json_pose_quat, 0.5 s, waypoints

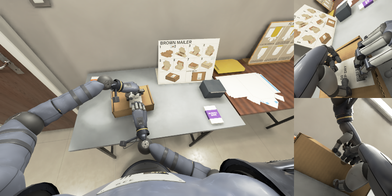R 459 29 54, 80 11 -59, 58 5 81, 54, tips 15 13 124, 21 82 126, 4 82 125, -13 82 122, -27 83 109. L 534 17 75, 5 -16 -99, -28 95 -17, 26, tips 16 -18 106, 16 -76 107, 6 -43 75, -10 -40 66, -22 -40 60. Base. Head -6 54. Camera 122 -7 629, 59 -6 -81, -11 -99 0
{"right": {"position": [0.459, 0.029, 0.054], "rotation": [0.293, 0.595, 0.663, 0.349], "gripper": 0.054, "thumb": [0.015, 0.013, 0.124], "index": [0.021, 0.082, 0.126], "middle": [0.004, 0.082, 0.125], "ring": [-0.013, 0.082, 0.122], "little": [-0.027, 0.083, 0.109]}, "left": {"position": [0.534, 0.017, 0.075], "rotation": [0.014, -0.142, 0.986, -0.085], "gripper": 0.026, "thumb": [0.016, -0.018, 0.106], "index": [0.016, -0.076, 0.107], "middle": [0.006, -0.043, 0.075], "ring": [-0.010, -0.040, 0.066], "little": [-0.022, -0.040, 0.060]}, "base": [0.000, 0.000, 0.000], "head": [-0.106, 0.941]}

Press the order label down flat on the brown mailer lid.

{"right": {"position": [0.460, 0.029, 0.052], "rotation": [0.291, 0.595, 0.664, 0.347], "gripper": 0.052, "index": [0.021, 0.080, 0.125], "middle": [0.004, 0.080, 0.125], "ring": [-0.013, 0.081, 0.122], "little": [-0.028, 0.084, 0.109]}, "left": {"position": [0.538, -0.028, 0.072], "rotation": [0.013, -0.141, 0.986, -0.085], "thumb": [0.018, -0.018, 0.106], "index": [0.016, -0.075, 0.107], "little": [-0.021, -0.040, 0.060]}, "head": [-0.103, 0.940]}
